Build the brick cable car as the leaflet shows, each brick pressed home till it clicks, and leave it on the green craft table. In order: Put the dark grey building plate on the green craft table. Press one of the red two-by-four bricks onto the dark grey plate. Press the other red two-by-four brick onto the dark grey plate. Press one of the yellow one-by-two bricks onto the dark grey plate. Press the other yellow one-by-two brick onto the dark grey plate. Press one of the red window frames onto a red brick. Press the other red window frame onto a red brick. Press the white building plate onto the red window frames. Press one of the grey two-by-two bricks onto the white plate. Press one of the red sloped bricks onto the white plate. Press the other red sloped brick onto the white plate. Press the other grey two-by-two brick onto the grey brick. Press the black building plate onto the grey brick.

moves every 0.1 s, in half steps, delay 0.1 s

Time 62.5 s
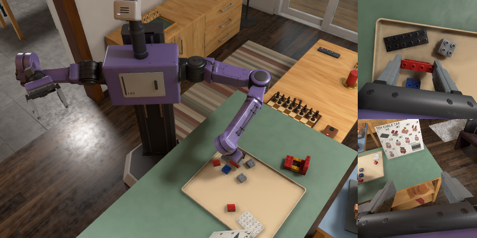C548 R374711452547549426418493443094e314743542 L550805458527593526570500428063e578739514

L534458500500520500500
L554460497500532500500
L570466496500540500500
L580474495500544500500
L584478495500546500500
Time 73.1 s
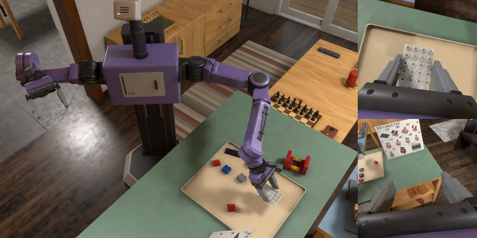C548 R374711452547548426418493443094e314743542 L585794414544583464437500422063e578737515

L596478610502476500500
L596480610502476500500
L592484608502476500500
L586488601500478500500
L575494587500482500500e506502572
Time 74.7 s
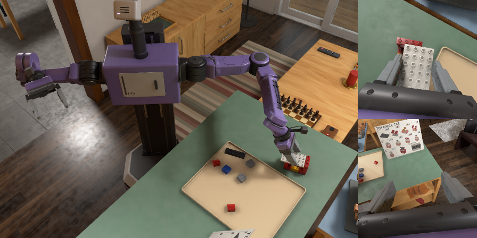C548 R374711452547549426418493443094e314743542 L613791447551583476458500409063e582738543

L527506512
L533506514
L533506514
L527506514
L518508507
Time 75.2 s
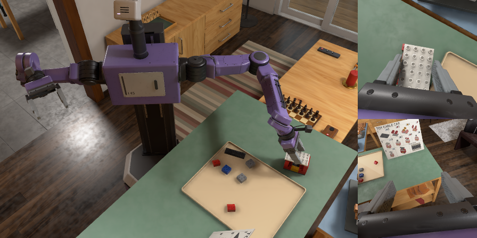C548 R374711452547549426418493443094e314743542 L619792449551583476458500409063e582739545

L508512504
L502512500
L500510500
L500508500
L500508500
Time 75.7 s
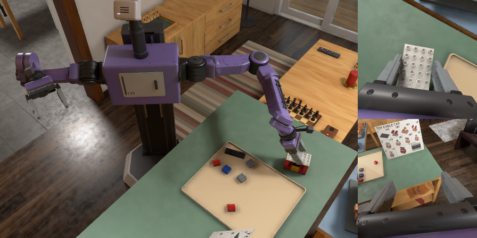C548 R374711452547549426418493443094e314743542 L620794450551583476458500409063e582739546

L500510500
L500512500
L500516500502500502500
L500522500
L500526500
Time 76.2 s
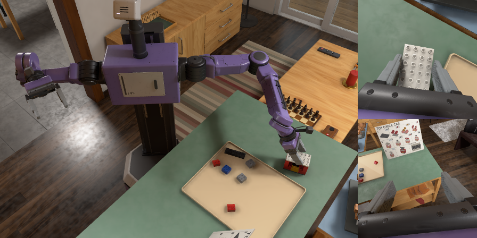C548 R374711452547548426418493443094e314743542 L620795450551582476458500409063e582739545

L500530500
L500530500504500504500
hold
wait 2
L500514500502500504500
L500504502502500502511
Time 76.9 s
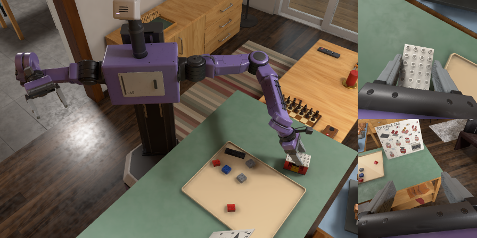C548 R374711453547548426418493443094e314743542 L620796450551582476458500409063e582739545

L500502502
hold
hold
hold
hold
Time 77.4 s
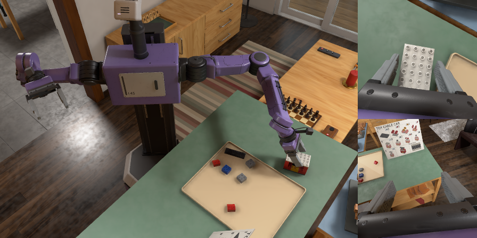C548 R374711452547549426418493443094e314743542 L620796450551583477458500409074e582739545

hold
hold
hold
L498486500
L492474500500502500497
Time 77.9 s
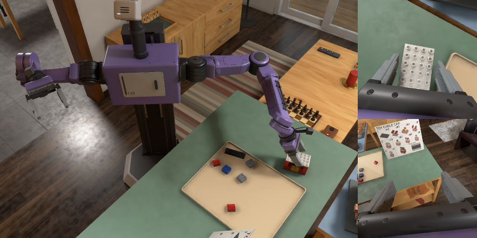C548 R374711452547549426418493443094e314743542 L620796450551583477458500409074e582739545

L474460500500510500500
L448454503500518502494
L415464507502528502500
L389482509504536504495
L371508510504542504500
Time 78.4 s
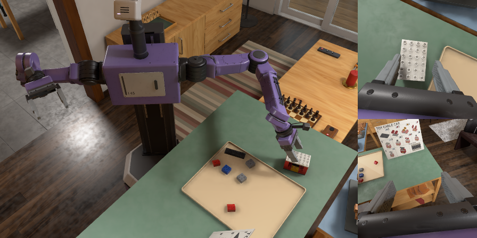C548 R374711452547549426418493443094e314743542 L608788451546584470446500416061e581739551

L365526510504546506496e494496532
L363540510504546506500
L365548512506546504496
L371552510506542504500
L387552509504538504500
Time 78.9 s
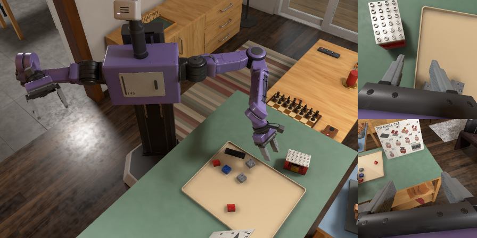C548 R374711452547549426418493443094e314743542 L582794452534586461424501435053e580739556

L417544507504528504500
L448532505502518502500
L474518502
L490510501
hold
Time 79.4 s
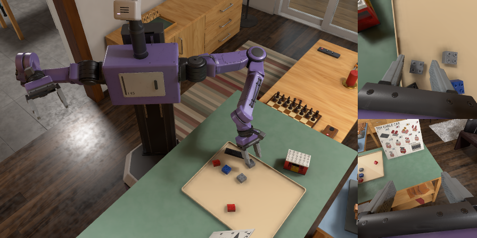C548 R374711452547549426418493443094e314743542 L568802453526587458414501448053e580739555

hold
hold
L500512500
L500524498
L500536498
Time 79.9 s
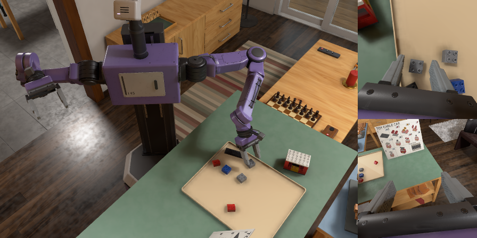C548 R374711452547548426418493443094e314743542 L568803453526587458414500448053e580739554

L500538500
L500528500
L500518500
hold
hold
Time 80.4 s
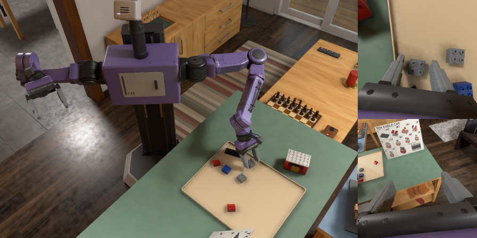C548 R374711452547549426418493443094e314743542 L568809453526587458414500448053e580740553

hold
L500500500500500500463
hold
hold
hold
hold
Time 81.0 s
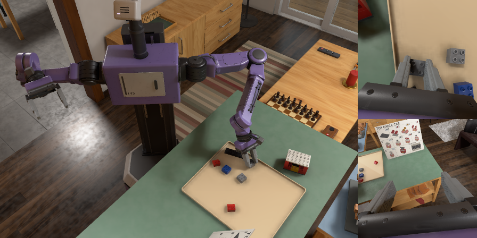C548 R374711452547549426418493443094e314743542 L568809453526587458414500448030e580740553

hold
L502490500
L506478500
L522458499500494500500
L542444499500486500500
L572436494500476500500
L595436492500468500500
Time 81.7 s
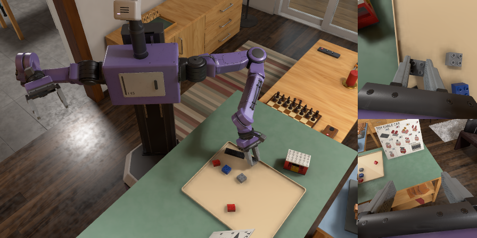C548 R374711452547548426418493443094e314743542 L573802453528587459417500445030e580740555

L613442491500462500500
L619446491500458500500
L623452491500458500500e506494474
L623456491500458500500e508488470
L621464493500460498500
